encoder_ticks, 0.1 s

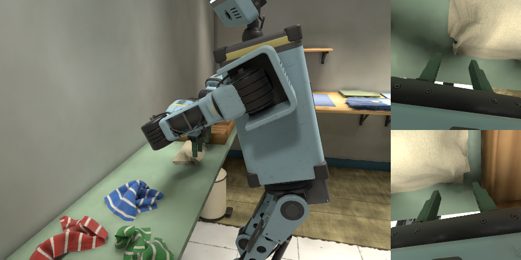R joints 99 69 -115 136 65 -70 68, 290 -290 55, 1 1 -100, 7 -100 -1, 61. L joints 78 -3 -91 99 62 -95 97, 291 -104 58, 1 0 -100, -7 -100 0, 53. Torso joints 485. Base. Camera -40 988 548, 28 -90 -32, -96 -28 -3
3173,2836,736,3594,2783,1253,2818,61,2931,2011,1014,3176,2757,967,3156,53,485,0,0,2048

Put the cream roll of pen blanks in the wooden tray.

3187,2846,738,3590,2796,1256,2715,94,2952,2017,1008,3183,2770,978,3073,86,486,0,0,2048
